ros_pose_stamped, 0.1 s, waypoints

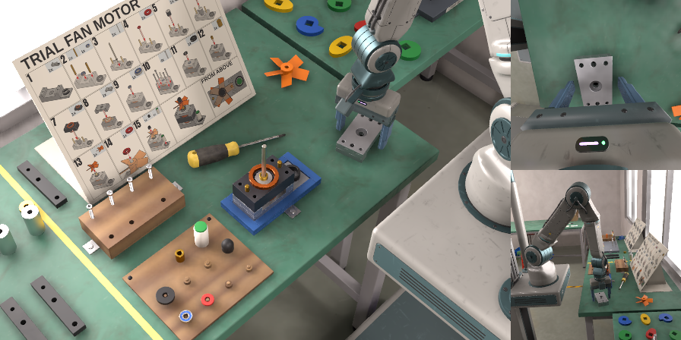R 375 -15 24, 0 0 -100, 97 24 0, 82. Base. Camera -168 802 1117, 45 -43 -78, -69 -72 0
pose: {position: {x: 0.3747, y: -0.0147, z: 0.0243}, orientation: {x: -0.617, y: -0.787, z: 0.001, w: 0.001}}
gripper: {position: 0.0819}
base: {forward: 0.0000, left: 0.0000, turn_left: 0.000}

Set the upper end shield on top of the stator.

pose: {position: {x: 0.3751, y: -0.0145, z: 0.0243}, orientation: {x: -0.620, y: -0.785, z: -0.003, w: 0.002}}
base: {forward: 0.0000, left: 0.0000, turn_left: -0.001}
